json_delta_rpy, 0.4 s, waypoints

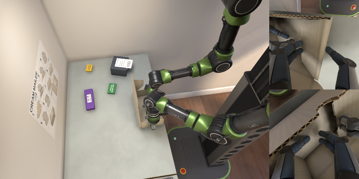R 408 -188 27, 33 39 -86, 34 80 49, 22, tips 0 -19 144, 12 20 147, -12 20 146. L 403 -75 48, 1 -31 -95, -3 95 -31, 60, tips 0 39 145, 12 -38 146, -12 -38 147. Base. Camera 549 434 1180, -6 -54 -84, -99 13 -1

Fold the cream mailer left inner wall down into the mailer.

{"right": {"position": {"x": -3.0, "y": 3.5, "z": -12.6}, "rotation": {"roll": 0.5, "pitch": 0.3, "yaw": 0.2}, "grip": 0.39, "thumb": {"thumb_x": 0.0, "thumb_y": -25.9, "thumb_z": 4.7}, "index": {"index_x": 0.0, "index_y": 0.4, "index_z": 0.1}, "middle": {"middle_x": 0.0, "middle_y": 0.8, "middle_z": 0.7}}, "left": {"position": {"x": 0.9, "y": 1.9, "z": -4.4}, "rotation": {"roll": 1.4, "pitch": 0.2, "yaw": -0.5}, "grip": 0.37, "thumb": {"thumb_x": 0.0, "thumb_y": -0.9, "thumb_z": -0.4}, "index": {"index_x": 0.0, "index_y": 12.0, "index_z": 0.0}, "middle": {"middle_x": 0.0, "middle_y": 12.0, "middle_z": 0.0}}, "base": {"forward": 0.1, "left": 0.0, "turn_left": 0.0}}
